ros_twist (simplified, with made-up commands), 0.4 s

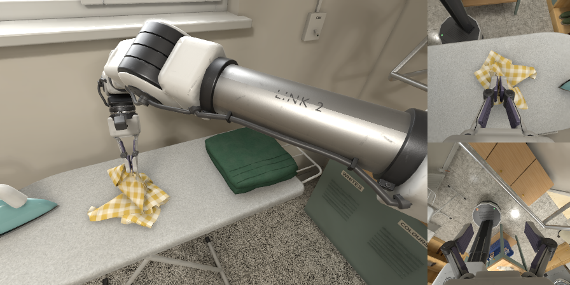R 564 -247 1330, 0 0 -100, 0 -100 0, 96. L 202 789 1010, -44 -31 -84, -57 82 0, 3. Camera -125 451 1461, 72 24 -64, 35 -94 4

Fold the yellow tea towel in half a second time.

right_twist: {linear: {x: 0.000, y: 0.001, z: 0.000}, angular: {x: 0.00, y: 0.00, z: 0.00}}
right_gripper: {position: 0.096}
left_twist: {linear: {x: 0.048, y: -0.058, z: 0.005}, angular: {x: -0.01, y: 0.01, z: 0.01}}
left_gripper: {position: 0.000}
